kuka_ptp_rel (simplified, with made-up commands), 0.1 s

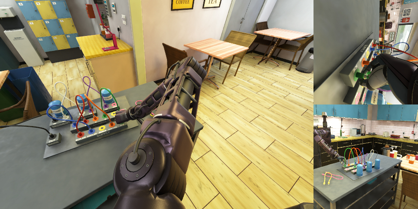R joints 66 112 -117 109 -64 -17 95, 287 -541 63, 35 -60 -72, 87 49 1, 7, tips 12 27 104, 13 55 105, 6 37 60, -8 35 53, -18 33 47. Torso joints 725. Base. Head -86 41. Camera 56 -87 593, 5 -75 -66, -100 -7 0

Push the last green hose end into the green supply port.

PTP_REL {A1 -0.06, A2 -0.01, A3 0.04, A4 0.03, A5 0.08, A6 -0.04, A7 -0.08}
GRIP(13.8)
SET_thumb({thumb_x -0.5, thumb_y 2.3, thumb_z 0.5})
